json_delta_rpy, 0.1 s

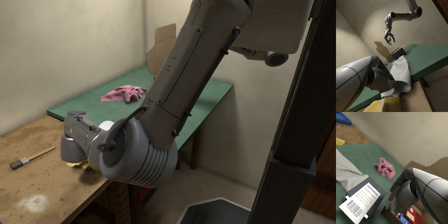R 434 -282 973, -1 0 -100, 99 16 -1, 17, tips 15 28 134, 17 74 136, 7 47 80, -11 43 71. L 455 178 819, 9 -53 -84, -13 83 -53, 0, tips 18 -48 134, 17 -60 136, 7 -49 68, -11 -47 60. Base. Camera -27 700 1350, 41 -77 -50, -88 -48 3

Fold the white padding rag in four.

{"left": {"position": {"x": 0.5, "y": 1.0, "z": 0.0}}}
